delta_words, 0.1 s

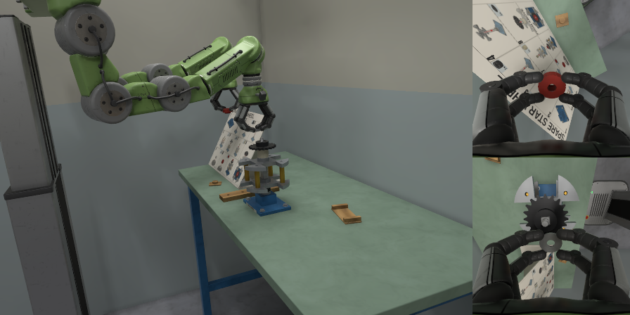R 44 232 1230, 0 100 1, -93 0 -36, 17, tips 18 -17 130, 18 15 131, -18 15 131, -18 -16 131. L -52 206 1597, 0 100 0, -96 0 27, 24, tips 18 21 130, 18 -19 130, -18 -18 130, -18 20 130. Base. Camera 485, -2 25 97, 100 8 0

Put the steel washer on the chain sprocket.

R right 16 down 5 near 20 cw 1 close 15t500504498i500492496m500493496r500508496 L right 0 tipaway 0 close 15t500494497i501509496m501509496r501490495 B500500500
